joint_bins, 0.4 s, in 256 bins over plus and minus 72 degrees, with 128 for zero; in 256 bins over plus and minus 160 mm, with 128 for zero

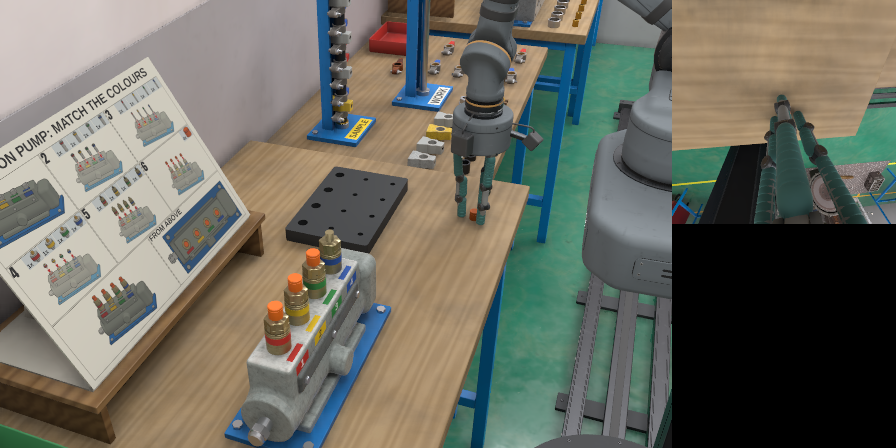R joints 95 -88 46 126 -1 9 -48, 343 -189 778, 0 0 -100, 62 -78 0, 31. Torso joints 749. Base. Camera 182 950 1512, 30 -78 -56, -94 -34 -3

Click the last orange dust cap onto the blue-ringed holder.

128 128 128 128 128 128 128 19 128 128 128 128
